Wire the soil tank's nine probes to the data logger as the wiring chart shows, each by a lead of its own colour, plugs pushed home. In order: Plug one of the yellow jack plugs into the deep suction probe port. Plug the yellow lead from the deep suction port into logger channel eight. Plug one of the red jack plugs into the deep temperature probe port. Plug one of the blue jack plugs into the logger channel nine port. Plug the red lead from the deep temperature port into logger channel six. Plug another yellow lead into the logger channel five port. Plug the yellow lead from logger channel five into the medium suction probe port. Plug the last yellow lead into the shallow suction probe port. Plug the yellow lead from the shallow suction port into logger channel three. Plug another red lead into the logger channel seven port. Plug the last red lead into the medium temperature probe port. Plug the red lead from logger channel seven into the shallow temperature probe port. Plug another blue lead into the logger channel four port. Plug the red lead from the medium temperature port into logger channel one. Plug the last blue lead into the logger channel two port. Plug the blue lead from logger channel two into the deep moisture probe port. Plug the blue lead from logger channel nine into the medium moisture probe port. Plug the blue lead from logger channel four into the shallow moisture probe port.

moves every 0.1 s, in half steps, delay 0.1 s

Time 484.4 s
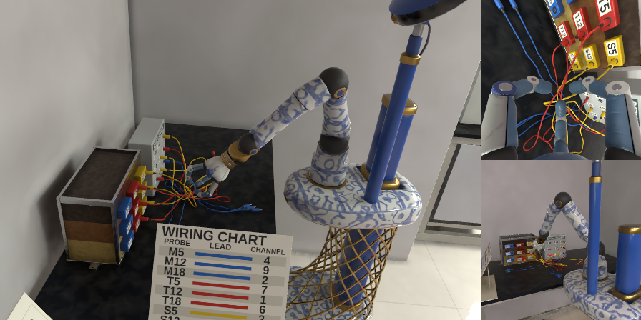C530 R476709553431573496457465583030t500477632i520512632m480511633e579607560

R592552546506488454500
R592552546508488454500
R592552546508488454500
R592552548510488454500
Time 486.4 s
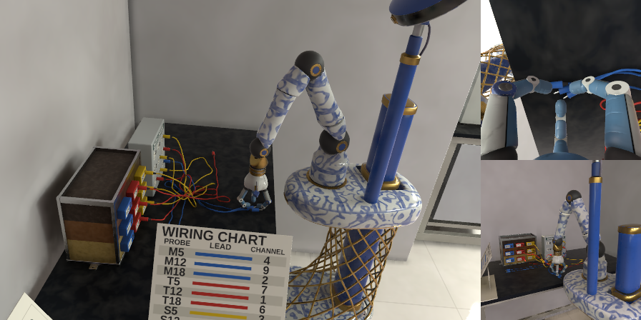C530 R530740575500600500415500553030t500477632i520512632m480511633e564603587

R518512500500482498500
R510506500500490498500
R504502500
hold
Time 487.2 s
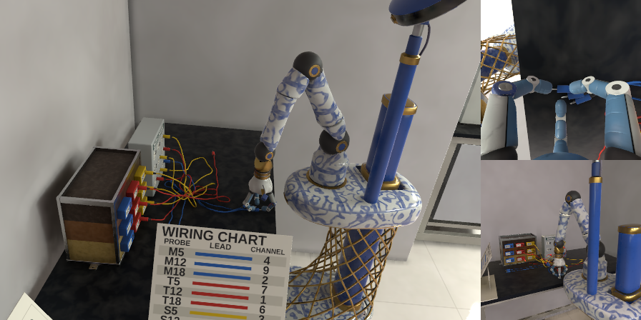C530 R535744575500600500410500543030t500477632i520512632m480511633e563604586

R504522498
R494514496
R488504494
R488500494
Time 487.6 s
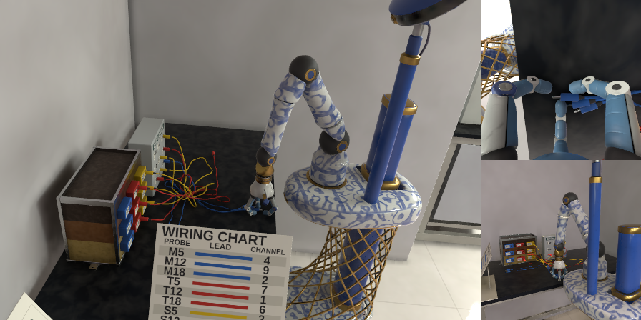C530 R536748574500600500410500543030t500477632i520512632m480511633e559607583

R488500492
R492500494
hold
hold
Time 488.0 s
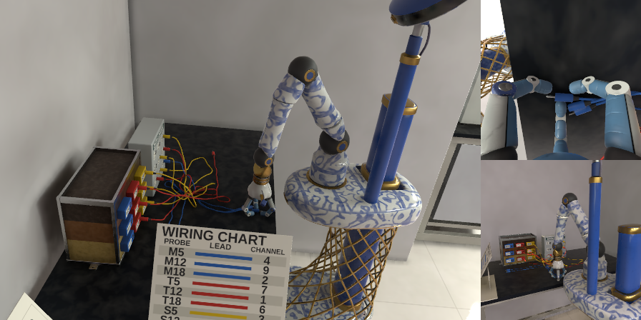C530 R534748573500600500410500543030t500477632i520512632m480511633e558607583

hold
hold
R498502500
R496502500t500504500i498498500m502499500
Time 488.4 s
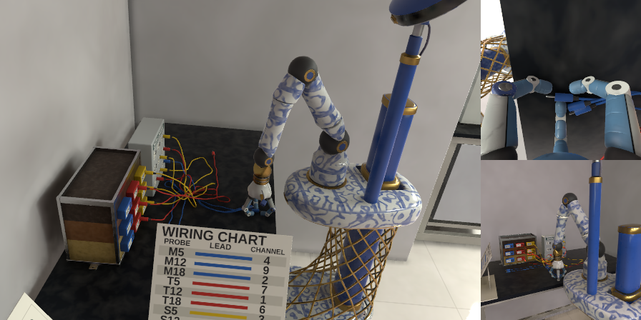C530 R534748573500600500410500543030t500477632i520512632m480511633e558607583

Rt500506500i493496500m507496500
Ri492495500m504498500
Rt500504500i496497500m504498500
Rt500503500i496498500m505498500
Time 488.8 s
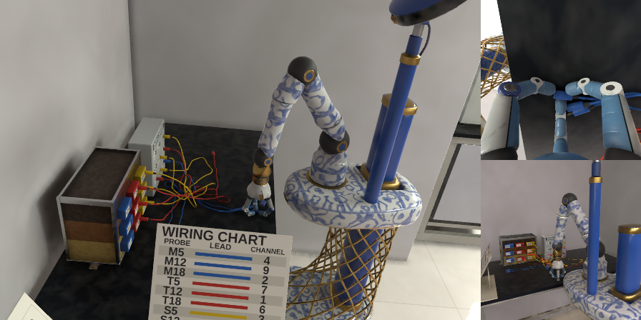C530 R533748573500600500410500543018t500482632i514508633m485509633e558607583

Rt500501500m502499500
Rt500501498i496498497m504498497
Rt500504496i492496494m507495494
Rt500507495i490494492m511494492
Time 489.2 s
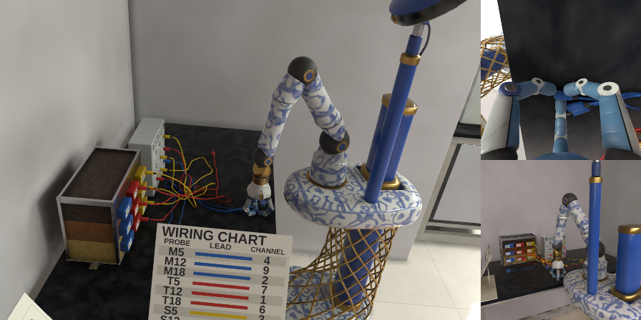C530 R533748573500600500410500543014t500484631i511505631m486508632e558607583

Ri491496494
Rt500505497i492498495m510494493
Rt500504498
hold
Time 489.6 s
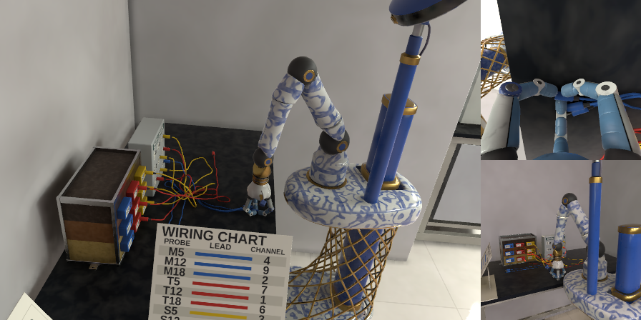C530 R533748573500600500410500543011t500485630i510504631m487508632e558607583

hold
hold
R500492492500504500500
R500482484500510500500
R502484474500516500500
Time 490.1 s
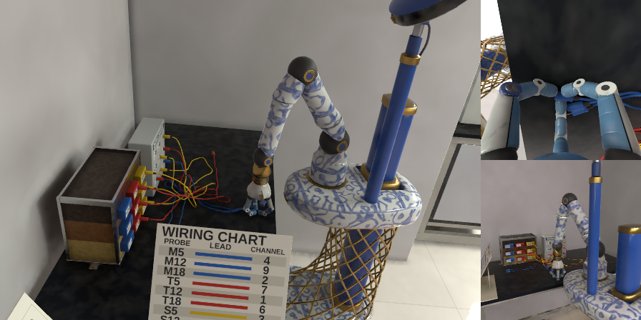C530 R533747572500600500411500545011t500485631i510504631m487508632e560606582

R504490466500522500500i492500496m509492493
R502494460500524500500
R502494456498524500500
R500496450498526500500
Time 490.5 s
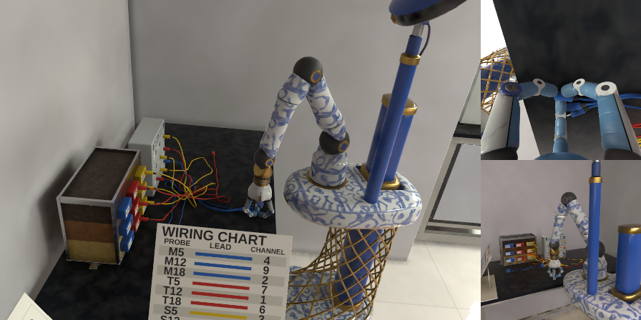C530 R533745564500600500419500558011t500485631i510504631m486507632e563606577

R498498446500526500500
R498498442500526500500
R498496440498526502500
R498496442498524502500
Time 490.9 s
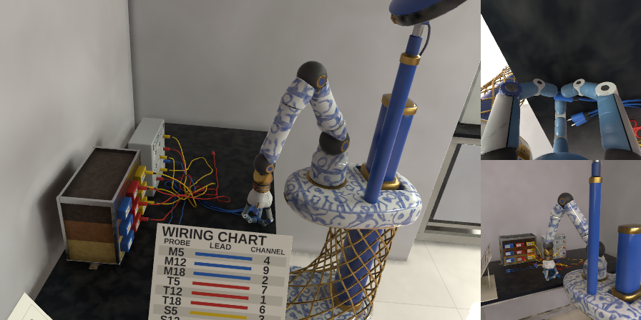C530 R533744554500600500430500571011t500485631i510504631m486507632e565608571

R498496442498524500500i492501496m510492492
R498498442500526500500
R496498442500526500500
R498498440498526500500
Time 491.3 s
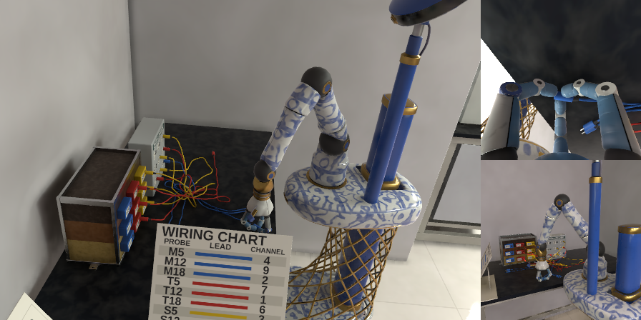C530 R532744542500600500445500583011t500485631i509504631m486507632e568610563

R498498444498524502500
R498496448500522502500
R500498456500520500500
R500498476
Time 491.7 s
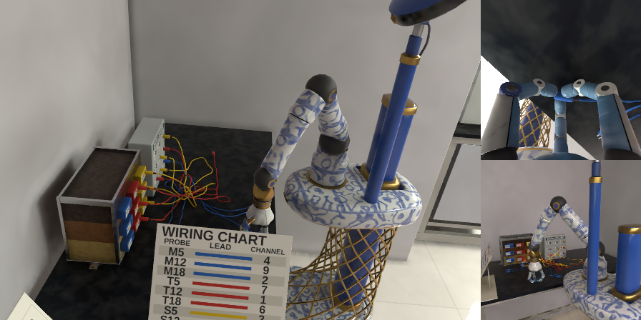C530 R532743528500600501463499593011t500485631i509504631m486507632e571614555

R500500492
hold
Ri493502497m510492491
hold
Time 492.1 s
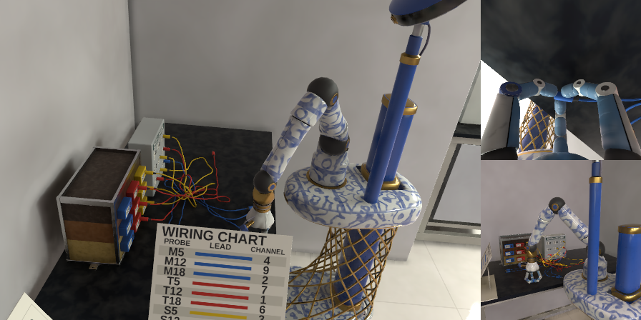C530 R532744526500600500465500594011t500485631i509504631m486507632e571614554

hold
hold
hold
R498498484500504500500
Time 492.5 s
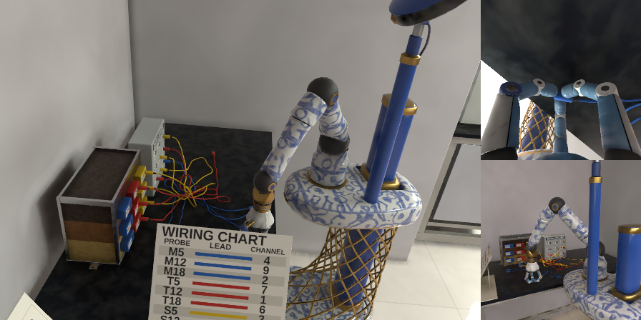C530 R532744526500600500465500594011t500485631i509505631m486507631e571614554

R496498466500508500500
R496498456500510500500
R496496454498510502500t500501500i497503500m508493494
R498496454498510502500
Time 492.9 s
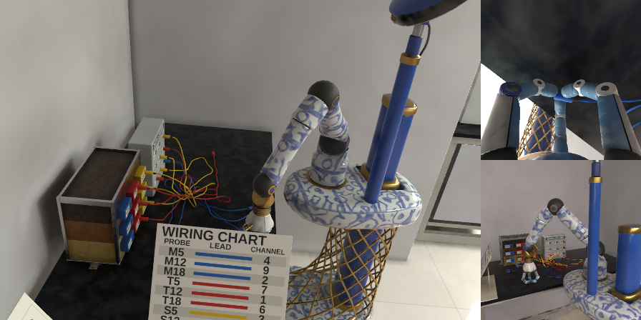C530 R531743520500600500470500595011t500485631i509505631m486507631e572616551

R498496452500510500500m509493492
R496498452500510500500i497503499
R496498452498510500500
R496498454498510500500
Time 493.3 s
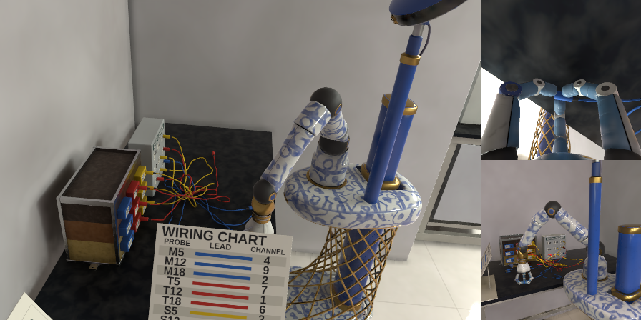C530 R530743509500600500478500598012t500485631i510505632m486506631e573621545

R496496454500510500500
R498498458500510500500
R498498464498508502500
R498498478
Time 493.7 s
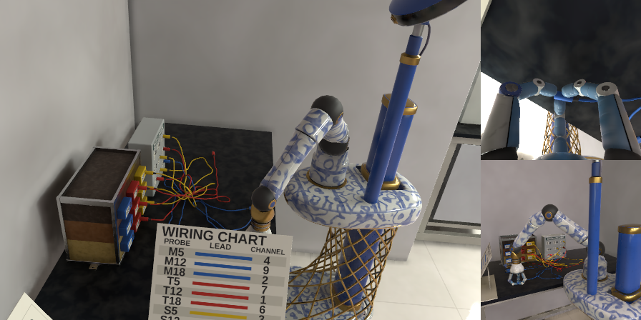C530 R529743501500600500484500599012t500485631i510505631m486506631e574624542

hold
R500500500500500500500
hold
R498500502500502500500m509494494
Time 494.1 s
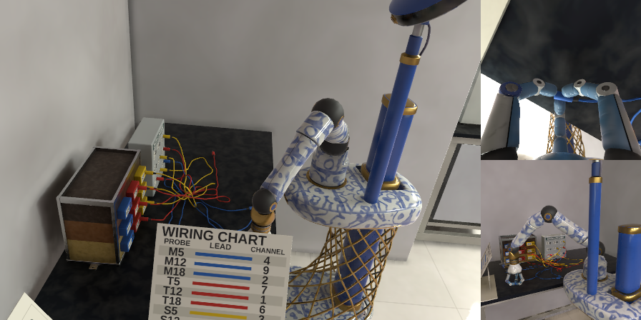C530 R529742498499600500486500599012t500485631i510505631m486506631e574625540

R492500508500510498500
R484500516502518498500
R480502520502524500500
R480502520500528500500
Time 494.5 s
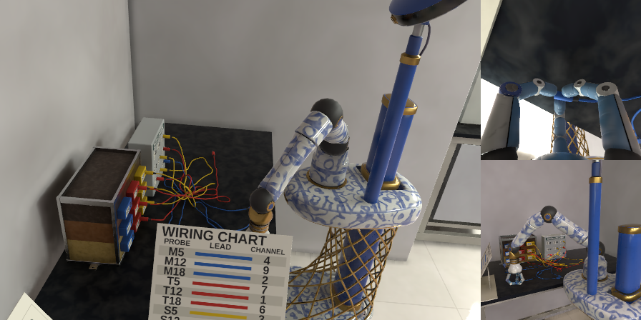C530 R527743499500600500493500600012t500485631i510505631m486506631e574626540

R478500520500528500500
R476500522500528500500
R478502520500526500500
R478502520500528500500
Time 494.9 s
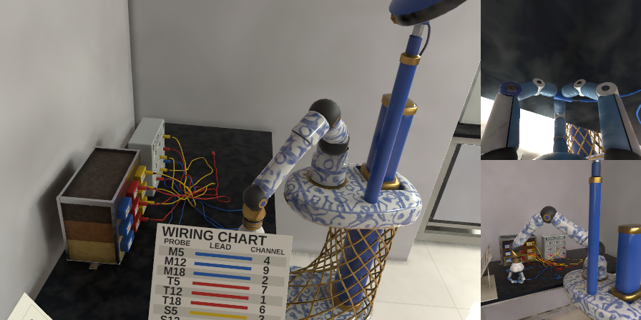C530 R522743504501600501516499599012t500485631i510505631m486506631e572626541

R478500520500528500500
R478500520498528500500
R478502522500528500500
R478502522500528500500
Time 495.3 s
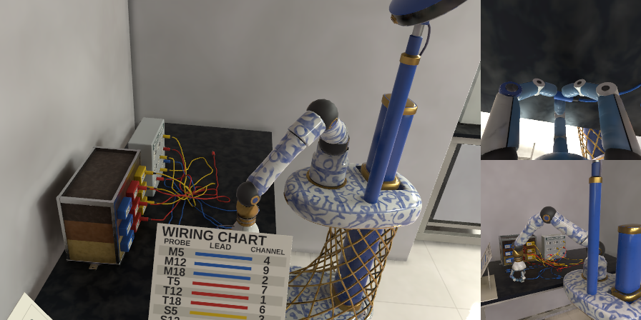C530 R517743509501600500536500593012t500485631i510505631m486506631e570627541

R478502520500526500500
R478504520500526500500
R484514514500518500500
R492522508500510500500i497502499m507496496
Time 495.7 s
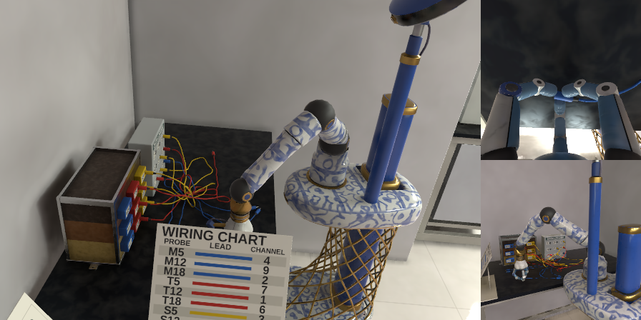C530 R513744513501600500552499585012t500485631i510505631m486506631e568628542

R498516502t500501500i499501500m502499499
R500506500t500499500i501500500m499500500
Rt500498500i501501500m499500500
Rt500498500i502501500m499500499
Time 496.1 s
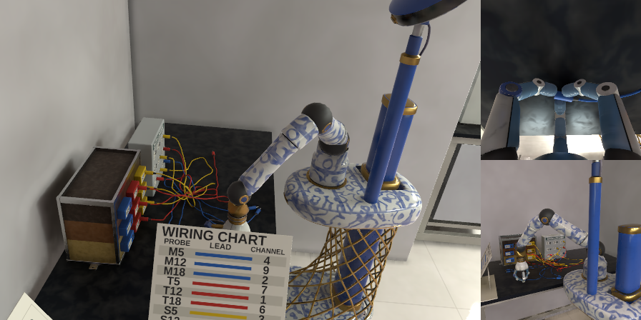C530 R512747514501600500556499583014t500484632i511505632m484507632e567630541

Rt500497500i502502500m499501499
Rt500494500i506504500m495503500
Ri507505501m496503501
Rt500497501i506504501m498503501
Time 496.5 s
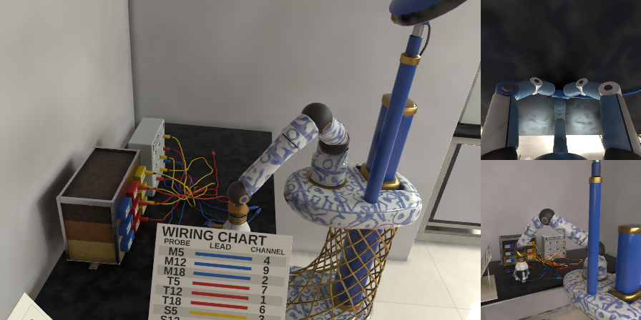C530 R512747514501600500556499583023t500479632i515508632m482509631e567629541

Ri504503501
R500496500t500502501i500500501m502500501
R500478502500496502500t500504499i496498498m502499499
R500460502502492502500t500502500i499499500m501499500
